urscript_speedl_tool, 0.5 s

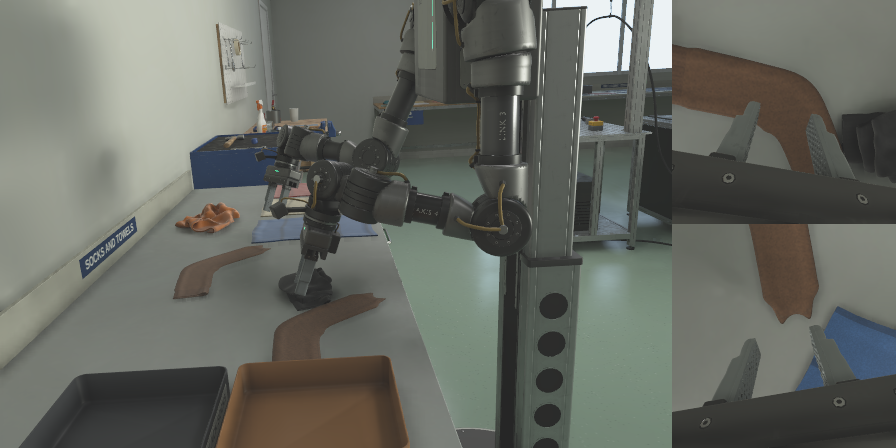R -202 387 1569, -31 91 -29, -68 0 74, 50. L -88 397 1004, -34 94 -3, -8 1 100, 47. Base. Camera 1321, -1 27 96, 100 5 0

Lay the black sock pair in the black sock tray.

speedl(in_tool([0.000, 0.000, 0.000, 0.00, 0.00, 0.00]), a=5) # right
rq_move(140) # right
speedl(in_tool([-0.019, 0.161, -0.006, 0.02, 0.00, -0.06]), a=5) # left
rq_move(139) # left
set_base([0.000, 0.000, 0.000])
